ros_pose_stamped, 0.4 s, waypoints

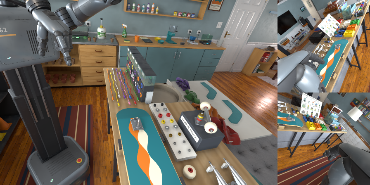R 453 -421 1342, -1 0 -100, 100 0 -1, 96, tips 17 -13 122, 29 106 123, 6 107 125, -18 107 121. L 435 2 1368, 4 -9 -100, -93 -37 0, 71, tips 17 13 122, 29 -105 124, 6 -44 75, -13 -41 66. Base. Camera 921 -181 1570, -49 67 -56, 75 65 12
right_pose: {position: {x: 0.4532, y: -0.4214, z: 1.3425}, orientation: {x: -0.707, y: -0.707, z: 0.005, w: 0.002}}
right_gripper: {position: 0.0960}
right_thumb: {thumb_x: 0.0168, thumb_y: -0.0127, thumb_z: 0.1219}
right_index: {index_x: 0.0291, index_y: 0.1060, index_z: 0.1235}
right_middle: {middle_x: 0.0056, middle_y: 0.1070, middle_z: 0.1246}
right_ring: {ring_x: -0.0180, ring_y: 0.1068, ring_z: 0.1211}
left_pose: {position: {x: 0.4348, y: 0.0017, z: 1.3684}, orientation: {x: 0.827, y: -0.560, z: 0.040, w: 0.027}}
left_gripper: {position: 0.0709}
left_thumb: {thumb_x: 0.0168, thumb_y: 0.0129, thumb_z: 0.1219}
left_index: {index_x: 0.0290, index_y: -0.1050, index_z: 0.1235}
left_middle: {middle_x: 0.0056, middle_y: -0.0440, middle_z: 0.0749}
left_ring: {ring_x: -0.0131, ring_y: -0.0405, ring_z: 0.0664}
base: {forward: 0.0000, left: 0.0000, turn_left: 0.000}

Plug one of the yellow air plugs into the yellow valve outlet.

right_pose: {position: {x: 0.4448, y: -0.4209, z: 1.3458}, orientation: {x: -0.708, y: -0.707, z: 0.003, w: 0.000}}
left_pose: {position: {x: 0.4261, y: 0.0020, z: 1.3714}, orientation: {x: 0.827, y: -0.560, z: 0.043, w: 0.025}}
left_gripper: {position: 0.0707}
left_thumb: {thumb_x: 0.0168, thumb_y: 0.0126, thumb_z: 0.1220}
left_index: {index_x: 0.0291, index_y: -0.1050, index_z: 0.1235}
left_middle: {middle_x: 0.0056, middle_y: -0.0439, middle_z: 0.0756}
left_ring: {ring_x: -0.0130, ring_y: -0.0405, ring_z: 0.0663}
base: {forward: 0.0249, left: 0.0000, turn_left: 0.004}
